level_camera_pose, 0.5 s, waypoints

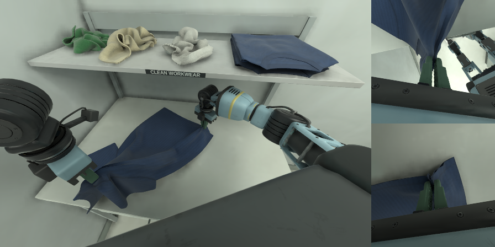R 102 544 509, 1 100 1, 70 0 -72, 6. L -236 328 138, 0 100 0, 83 0 -55, 6. Base. Head -17 46. Camera 1411, 0 72 70, 100 0 0
R525636377501600501570500428006 L441582284500600500583500445006 B500500500 E500500

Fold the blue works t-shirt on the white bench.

R525636378501600500569499428006 L441582284500600500583500444005
